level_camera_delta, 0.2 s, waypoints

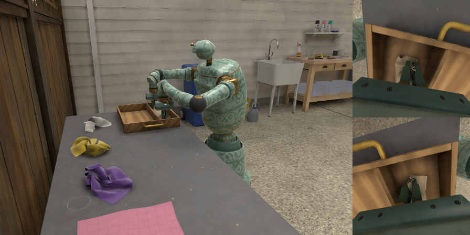R -157 532 1699, 0 100 0, 95 0 32, 5. L -75 532 1464, -1 100 0, -95 -1 -32, 7. Base. Camera 563, 0 33 94, 100 0 0

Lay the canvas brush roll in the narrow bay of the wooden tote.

R500500500500500500499 L500500500500500500499 B500500500
